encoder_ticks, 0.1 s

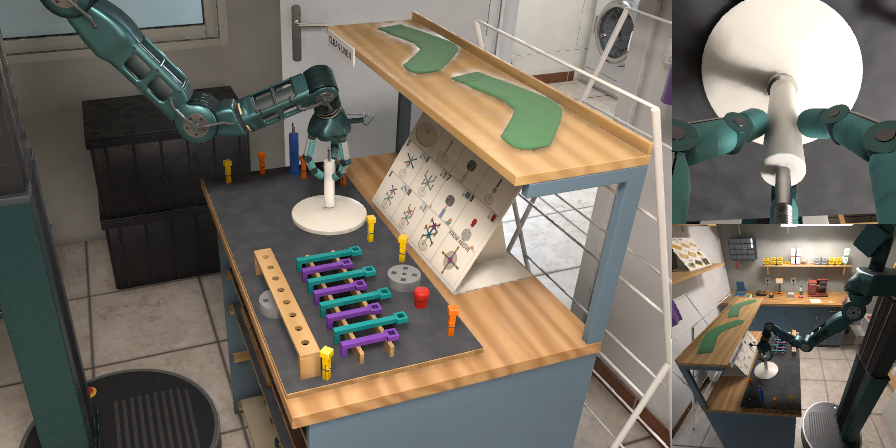R joints 17 33 80 38 -97 117, 568 -78 131, 0 -1 -100, -55 -84 1, 24, tips 0 -20 151, 17 10 152, -18 10 152. Torso joints 786. Base. Camera 114 -1439 834, 28 81 -51, 95 -32 1
2238,2420,2961,2480,940,3376,24,0,-20,151,17,10,152,-18,10,152,786,0,0,2048

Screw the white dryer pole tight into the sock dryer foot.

2241,2491,2828,2524,802,3121,23,0,-21,152,18,10,152,-17,10,152,786,0,0,2048
